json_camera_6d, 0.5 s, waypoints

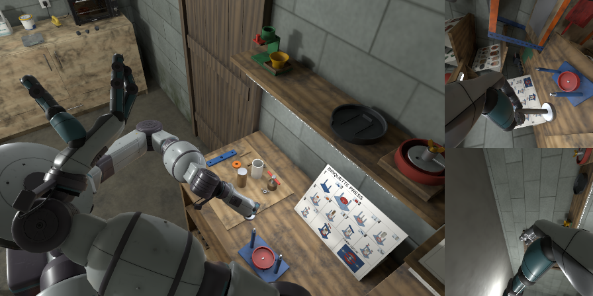R -247 -125 507, -36 -93 5, 88 -32 36, 119, tips 21 -14 152, 30 130 154, 6 130 155. L 116 224 1178, 45 12 88, -76 -47 45, 0, tips 21 -42 153, 25 -71 155, 9 -55 79. Base. Camera 1331, -1 -68 -73
{"right": {"position": [-0.247, -0.125, 0.507], "rotation": [0.319, -0.174, -0.932, 0.876, -0.321, 0.360], "gripper": 0.119, "thumb": [0.021, -0.014, 0.152], "index": [0.030, 0.130, 0.154], "middle": [0.006, 0.130, 0.155]}, "left": {"position": [0.116, 0.224, 1.178], "rotation": [-0.476, 0.871, 0.119, -0.756, -0.474, 0.451], "gripper": 0.000, "thumb": [0.021, -0.042, 0.153], "index": [0.025, -0.071, 0.155], "middle": [0.009, -0.055, 0.079]}, "base": [0.000, 0.000, 0.000]}

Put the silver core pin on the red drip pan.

{"right": {"position": [-0.247, -0.126, 0.507], "rotation": [0.315, -0.171, -0.934, 0.875, -0.328, 0.356], "gripper": 0.119, "thumb": [0.021, -0.014, 0.152], "index": [0.030, 0.130, 0.154], "middle": [0.006, 0.130, 0.155]}, "left": {"position": [0.173, 0.302, 1.129], "rotation": [-0.560, 0.812, 0.167, -0.639, -0.551, 0.536], "gripper": 0.000, "thumb": [0.024, -0.055, 0.149], "index": [0.026, -0.059, 0.151], "middle": [0.009, -0.055, 0.079]}, "base": [0.000, 0.001, 0.001]}
